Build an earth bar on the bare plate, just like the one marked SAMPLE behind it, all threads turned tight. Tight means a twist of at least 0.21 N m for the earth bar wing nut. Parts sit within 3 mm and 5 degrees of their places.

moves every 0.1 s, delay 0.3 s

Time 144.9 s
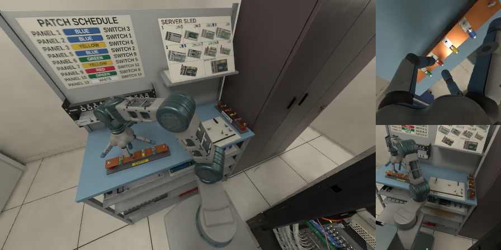C545 R431640344499600500532500405025t500479658i624500638m500523658r376500638e495559322

R565500523499513499500t500515493i496500504m500479488r504500504
R564500523499514500500t500499502i501500499m500502503r499500499
R564500523500516500500t500498502i501500499m500501502r499500499
R565499523500517499500t500494504i497500503m500508505r503500503
R564499523500517499500t500499501i501500499m500501501r499500499
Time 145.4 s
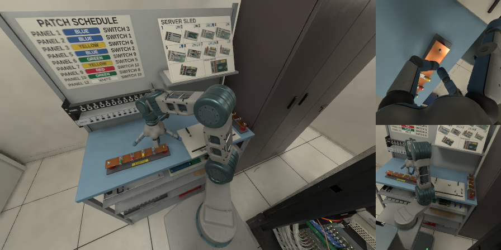C545 R465640356500600500512500401000t500491652i621500641m500506650r379500641e522553321

R564500523500517499500t500505497i498500502m500493496r502500502
R564500523500517499500t500499500i503500497m500500501r497500497
R564500523500517499500t500497502m500505503e525501496
R564500523500517499500
R564500523500516500500t500497502m500506503
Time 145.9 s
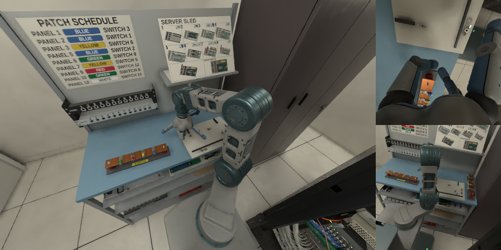C545 R500640369499600500481500402002t500489655i621500641m500509653r379500641e541552316

R563500523500514500500i501500499r499500499
R564500523500512499500
R565500523501510499500
R564500523501509499500
R563500523500506499500
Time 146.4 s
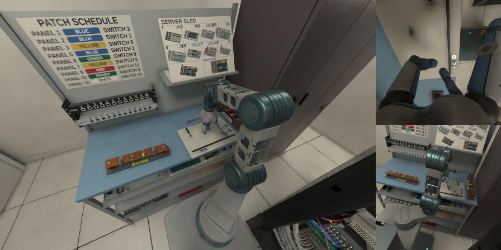C545 R534640381499600499454499411013t500484657i624500639m500516657r376500639e553552315

R560502522500504500500
R543509516
R524515509
R508511504
R501504501501500499500
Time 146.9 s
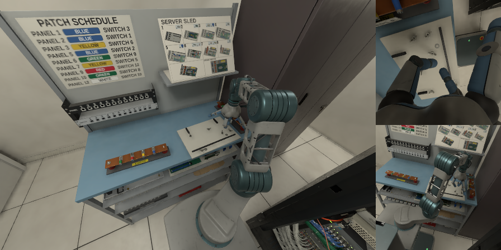C545 R567641393499600499443499418014t500484657i624500638m500516657r376500638e561555323

hold
hold
hold
hold
hold
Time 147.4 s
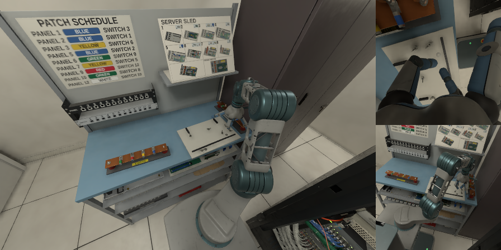C545 R571645394500600500443500418014t500484657i624500638m500516657r376500638e564557326

R496492497
R490484492500503500500
R472487478500517500500
R456495465500534500500
R447499458500547500500
R446500457499553500500e489493464
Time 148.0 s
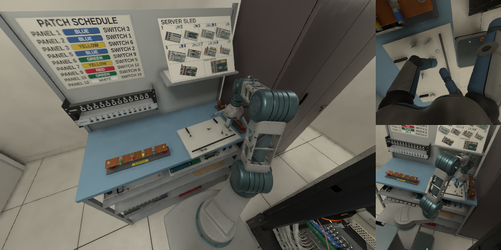C545 R567641392500600500439500421014t500484657i624500638m500516657r376500638e563556324

R447501457499550501500
R450502459499543501500
R463509471499526501500
R480515484
R493511494
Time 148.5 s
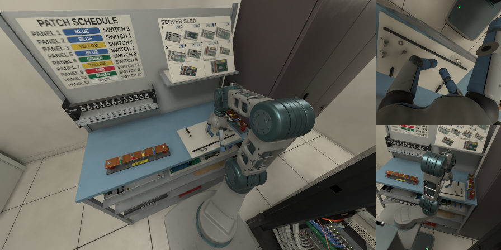C545 R540641370500600501400500493014t500484657i624500638m500516657r376500638e556551305

R498504498
hold
hold
hold
hold
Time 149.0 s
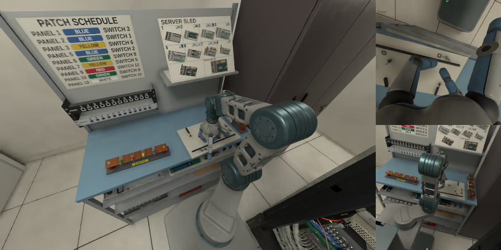C545 R532645364500600500400500508014t500484657i624500638m500516657r376500638e555551301

hold
R503491503
R510484508500499500500
R527488522500490500500
R544496535500480500500
R553500542500468500500
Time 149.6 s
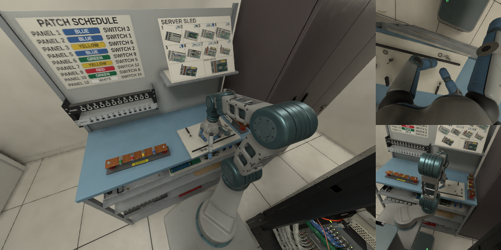C545 R533642364500600500400500507014t500484657i624500638m500516657r376500638e555551301

R555500543500461499500
R554500542501464499500
R550503540501472500500
R536510529501484500500
R520515516
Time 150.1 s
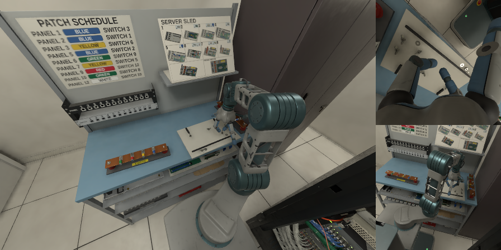C545 R557640384500600499409499459014t500484657i624500638m500516657r376500638e558552314

R507511506
hold
hold
hold
hold
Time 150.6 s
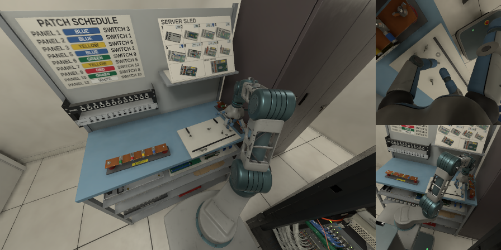C545 R571645394499600499419499442014t500484657i624500638m500516657r376500638e563556326

hold
hold
R500517500
R499534500
R499537500
R500530500
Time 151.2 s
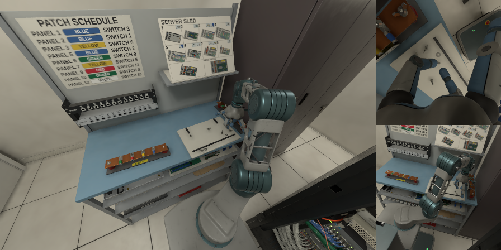C545 R571645394500600500419500442014t500484657i624500638m500516657r376500638e563556326

R501522500
R500516500
R500509500
R500505499
hold
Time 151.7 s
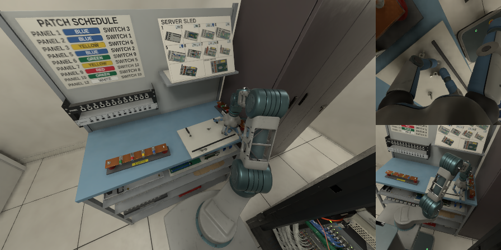C545 R571662394500600500419499442014t500484657i624500638m500516657r376500638e564559332

R500501500
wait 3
Rt500505500m500495500
hold
Rt500505500
Rt500505500m500494500
Rt500505500m500494500
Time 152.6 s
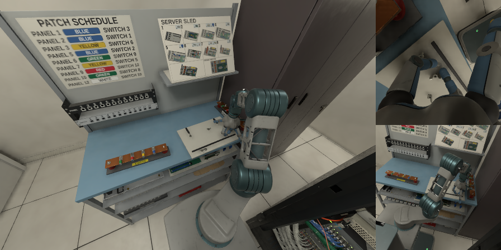C545 R571663394500600500419500442011t500486658i624500638m500515658r376500638e564560333

Rt500505500
Rt500502499m500496498
R502502500t500505498i498500502m500491496r502500502
Rt500505497i495500505m500490495r505500505
Ri493500506r507500506
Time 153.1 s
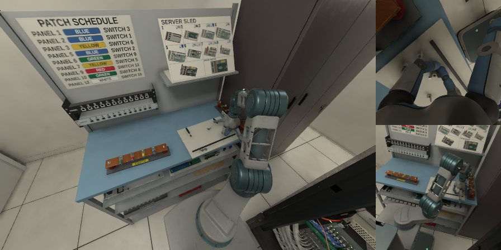C545 R570663394499600500419499442000t500492658i624500638m500510659r376500638e564560333

Ri493500506r507500506
Ri494500505r506500505
Ri495500504r505500504
R500500500i497500502r503500502
R500498500
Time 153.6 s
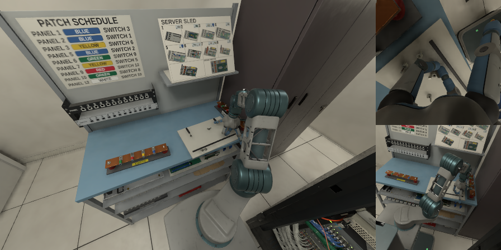C545 R571663394499600500419500442000t500493657i618500643m500509658r382500643e564560333

R499488500
R498470500i497500502r503500502
R491456497i495500503r505500503
R474452492500501500500
R455459486500502500500i496500503r504500503
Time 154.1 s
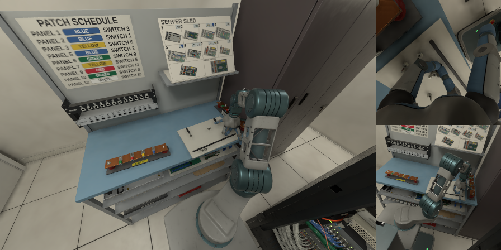C545 R570660394500600500419500442000t500493657i613500647m500509658r387500647e564558330

R441475481499504500500i496500503r504500503e483491477
R434490478499506500500
R431498478499508500500i500500499r500500499
R430500478499509500500i502500498r498500498
R431500477499510500500i502500499r498500499
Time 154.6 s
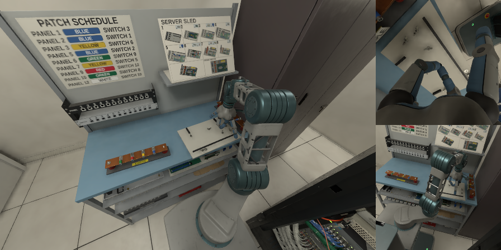C545 R554641389500600501417500445000t500493657i608500651m500509658r392500651e558553320

R432500477499511501500i498500501r502500501
R431501478499511501500
R431501478500512501500i500500499r500500499
R432500478500513500500i499500500r501500500
R432500478500513501500
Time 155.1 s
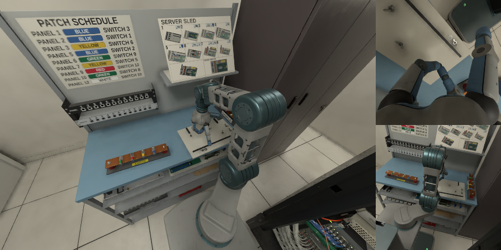C545 R517640377501600500408501460000t500493657i608500651m500509658r392500651e547551315

R432500478499512501500i498500501r502500501
R432500477499512501500
R432500478500511501500
R433500478500511500500
R433500478500510500500
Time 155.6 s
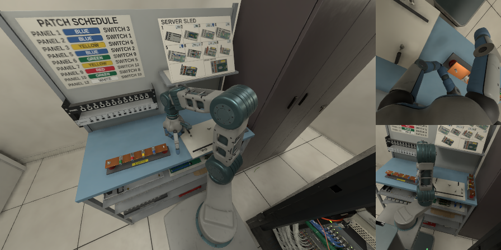C545 R481640365500600500402501482000t500493657i605500652m500509658r395500651e531552318

R432500478500509501500e453509506
R432500478500507501500
R433500478500505501500
R432501478500504501500
R439502480
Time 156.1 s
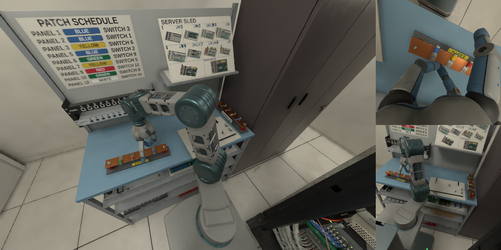C545 R445640353501600500400501502000t500493657i605500652m500509658r395500652e506554322

R457505486
R475506492
R490503498
hold
hold
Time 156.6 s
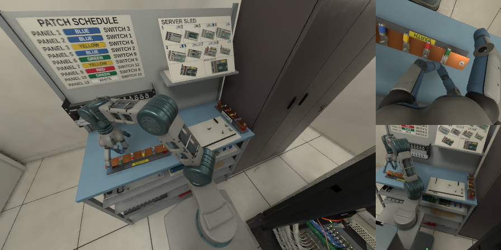C545 R413641342501600500400501508000t500493657i605500652m500509658r395500652e480562321

hold
R500500500
hold
hold
R500508499
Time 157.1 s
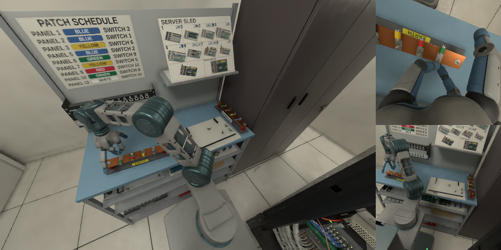C545 R410642341500600500400500508000t500493657i605500652m500509658r395500652e478563321

R500515499
R499514499
R500509500
R500505500
R501504501
R500503500
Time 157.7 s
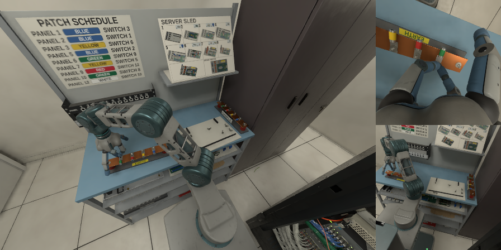C545 R410647341500600500400500508000t500493657i605500652m500509658r395500652e477564321

R500502500
R500501500
hold
hold
Rt500504498i502500499m500493496r498500499
Rt500499499i508500495m500499498r492500495
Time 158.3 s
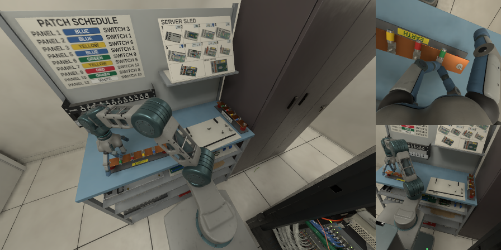C545 R410649341500600500400500508000t500493657i605500652m500509658r395500652e476564321

Rt500493500i513500491m500505499r484500489
Rt500491500i518500487m500507500
Rm500508501r490500492
Rm500505500r493500494
Rm500502500r495500496
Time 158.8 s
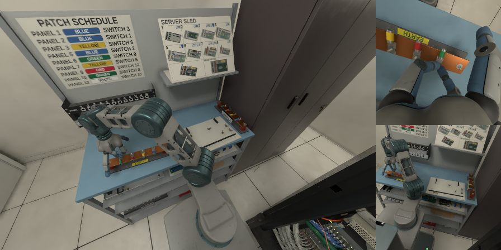C545 R410649341500600500400500508002t500490657i613500647m500510657r386500646e476564321

Rr497500498
hold
hold
R500498500
R500494500
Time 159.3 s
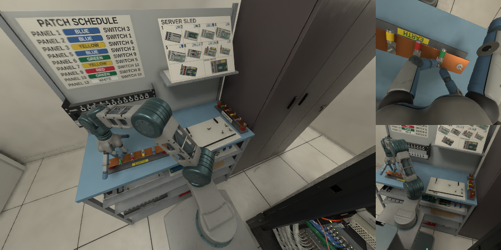C545 R410649341500600500400500508014t500484657i624500638m500517657r376500638e476564321

R500488500
R500483500
R510483502
R526487504
R546491508500501500500
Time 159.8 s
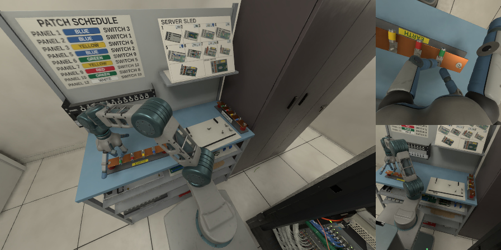C545 R410646341500600500400500508014t500484657i624500638m500517657r376500638e477563321

R562496512
R571499513
R573499513
R573499513
R572500513
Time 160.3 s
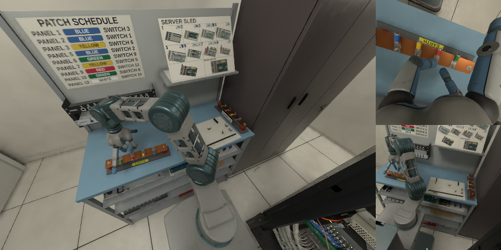C545 R431640345499600500400499508014t500484657i624500638m500517657r376500638e500555320

R573500513
R573500513
R573500514e550498486
R572500514e546499484
R573500513
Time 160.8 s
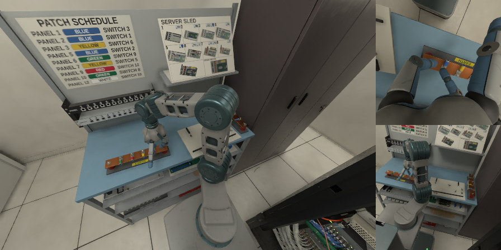C545 R466640351499600500400499508014t500484657i624500638m500517657r376500638e525551317

R572500513
R572500513
R572500514500500499500
R561504511
R540512507
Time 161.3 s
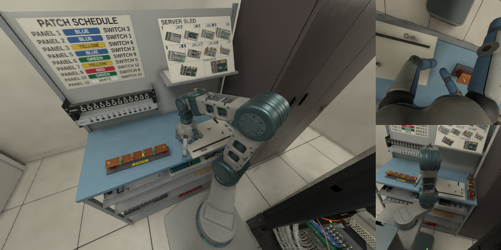C545 R505641359499600500400499508014t500484657i624500638m500517657r376500638e549551307

R520514504
R506508503
hold
R499500500
hold
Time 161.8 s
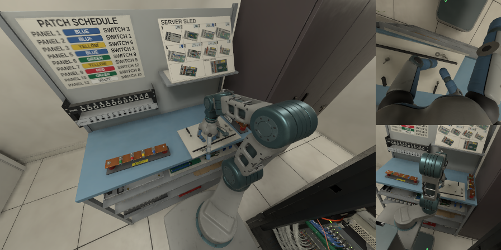C545 R531644363499600500400499508014t500484657i624500638m500517657r376500638e556551302

hold
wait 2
Rt500496502i498500502m500504502r501500501
Rt500478506i491500507m500522506r508500506
Rt500454507i481500514m500550507r519500514
Rt500436501i474500517m500564501r526500517
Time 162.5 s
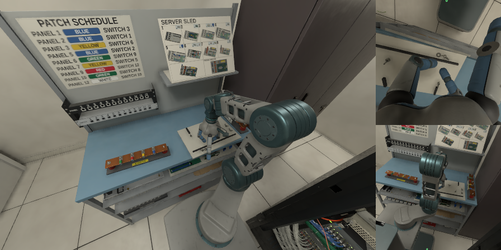C545 R531645364500600500400500508014t500484657i624500638m500517657r376500638e556551302

Rt500452497i477500513m500559494r523500513
Rt500465492
hold
hold
hold
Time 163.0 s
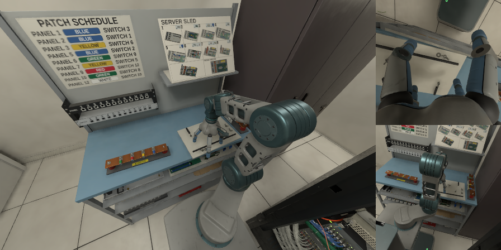C545 R531645364500600500400500508152t500416661i597500656m500587660r403500656e556551302

R500499500t500512500i487500501m500488500r513500501
R500498500500499500500
R500497500500497500500t500512500i488500500m500488500r512500500
R500496500500493500500t500511499i490500499m500490499r510500499
R500494500500487500500t500511500i489500500m500489500r511500500
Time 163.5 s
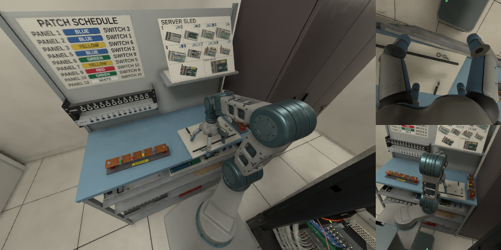C545 R531645364500600500400500508149t500417658i586500658m500585658r414500658e556551302

R500493500500481500500t500512500i489500500m500489500r511500500
R498493499500476500500t500512500i488500500m500488500r512500500
R495494498500473500500t500512500i489500500m500489500r511500500
R492496496500471500500t500512500i489500500m500489500r511500500
R490499494500469500500t500512500i488500500m500489500r512500500
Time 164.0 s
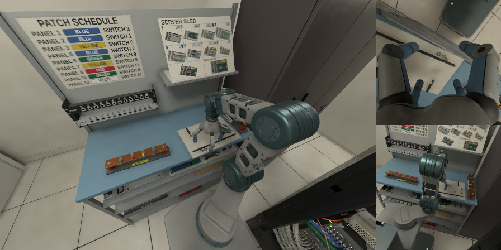C545 R531642363500600500401500485121t500431658i572500658m500571658r428500658e556551301

R490502495500470500500t500512500i488500500m500489500r512500500
R492505496500472500500t500512500i488500500m500488500r512500500
R495507498500475500500t500512500i488500500m500488500r512500500
R498507499500478500500t500512500i488500500m500488500r512500500
R500506500500484500500t500512500i488500500m500487500r512500500
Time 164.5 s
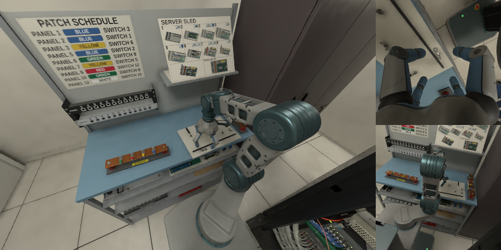C545 R527641361500600500423500436086t500450658i555500658m500555658r445500658e557551300

R500505500500490500500t500512500i487500500m500487500r513500500
R500504499500495500500t500512500i487500500m500487500r513500500
R500503500t500513500i487500500m500487500r513500500
Rt500513500i487500500m500487500r513500500
Rt500506500i487500500m500487500r513500500
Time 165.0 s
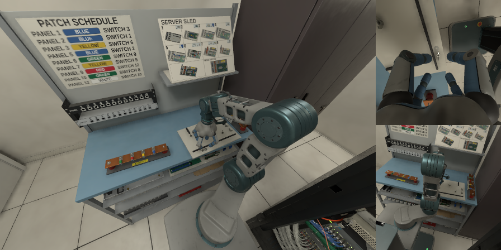C545 R526645361500600500447500415046t500470658i536500658m500536658r464500658e557551302

Rt500506500i487500500m500488500r513500500
Rt500507497i491500496m500491496r509500496
Rt500503499i495500499m500495499r505500499
Rt500506497i491500496m500491496r509500496
Rt500509496i484500493m500484493r516500493
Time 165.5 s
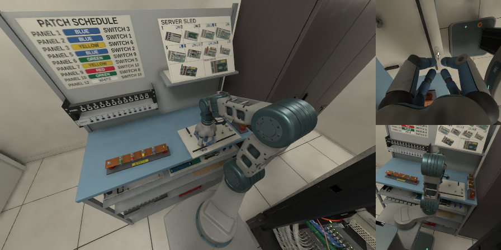C545 R526645361500600500447500415018t500482658i520500658m500519658r480500658e557551302

Rt500500501i499500500m500499500r501500500
Rt500503499i495500498m500495498r505500498
Rt500495502i505500503m500505503r495500503
hold
hold
Rt500498501
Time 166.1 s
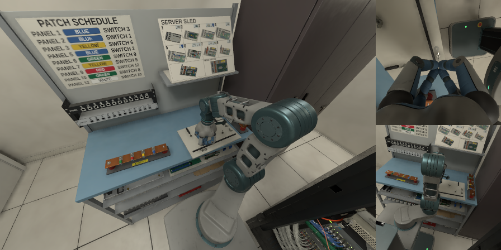C545 R526645361500600500447500415005t500488656i512500655m500512655r488500655e557551302

hold
Rm500501500
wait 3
R500514500
R500527500
R500531500
R500527500
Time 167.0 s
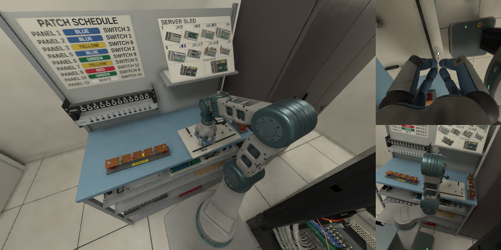C545 R526645361500600500447500415014t500484657i516500657m500516657r484500657e557551302

R500520499
R500514499
R499508500
R500505500501500501500
R501503498509500502500e513500486
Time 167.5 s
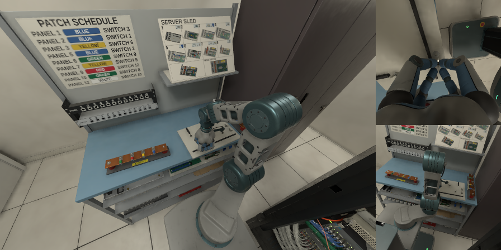C545 R526659361500600500447500415014t500484657i516500657m500516657r484500657e553551310

R502502495517500504500
R502502492520500505500
R501502494519500505500
R500501497512500503500
R501500497
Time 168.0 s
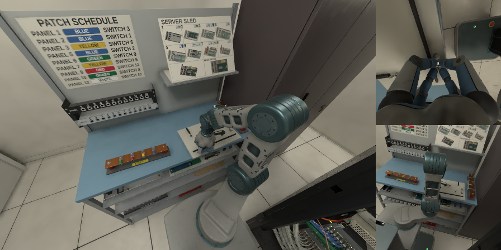C545 R526662360497599512447509416014t500484657i516500657m500516657r484500657e557551305

hold
hold
R501500500500500500500
R500500500
hold
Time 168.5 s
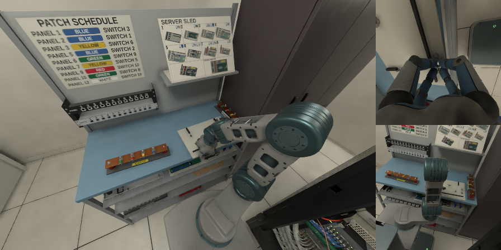C545 R526662359493595530446522418014t500484657i516500657m500516657r484500657e563551297

hold
Rt500501500i499500500m500499500r501500500
Rt500505500i495500500m500495500r505500500
hold
Rt500503500i497500500m500495500r505500500
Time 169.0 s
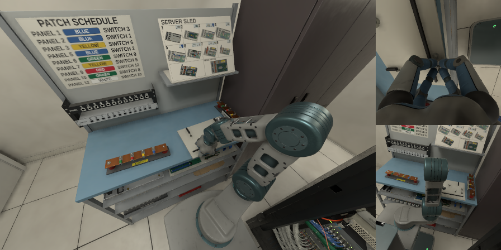C545 R526662359493595530446522418014t500484657i516500657m500516657r484500657e563551297

Rt500502498i496500497m500496497r504500497
Rt500503497i494500496m500494496r506500496
Rm500495496r505500496
hold
Rt500502499i496500498r504500498
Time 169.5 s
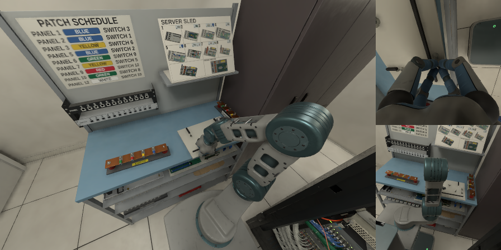C545 R526662359493595530446522418008t500486657i514500657m500514657r487500657e563551297

hold
hold
R500497500
R500491500
R499476500499500500500
R495462499497499499500
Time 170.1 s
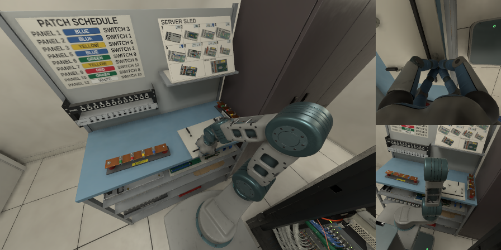C545 R526662359493595530446522418008t500487657i513500657m500514657r487500657e563551297

R479456497496497498500e505500492
R460459493496494497500
R445473489497488496500
R435487489497482495500
R432496488497478494500
